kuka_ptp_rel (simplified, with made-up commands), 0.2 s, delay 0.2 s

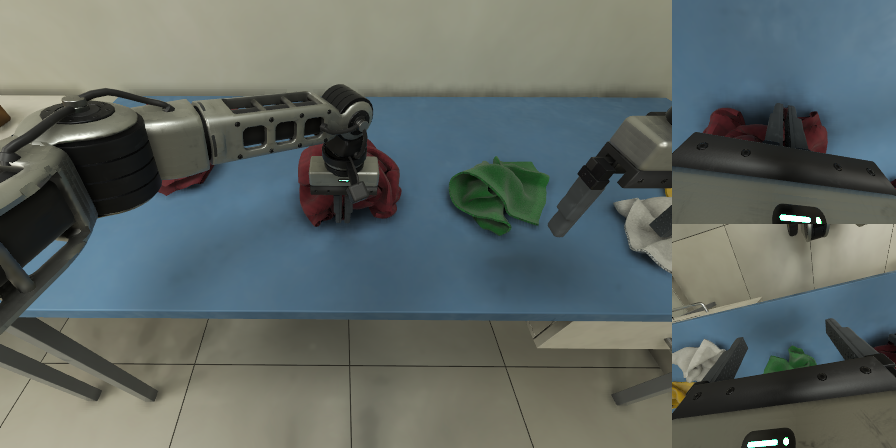R joints 107 76 -94 121 -80 98 -134, 350 -315 1006, 0 0 -100, 0 100 0, 110. L joints 82 2 -96 57 -94 80 -125, 519 -13 843, 0 0 -100, 2 100 0, 5. Torso joints 392. Base. Head 0 48. Camera 119 0 1263, 67 0 -74, 0 -100 0

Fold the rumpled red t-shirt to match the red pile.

L: PTP_REL {A1 0.57, A2 0.12, A3 0.31, A4 0.21, A5 0.31, A6 0.58, A7 0.02}
L: GRIP(3.1)
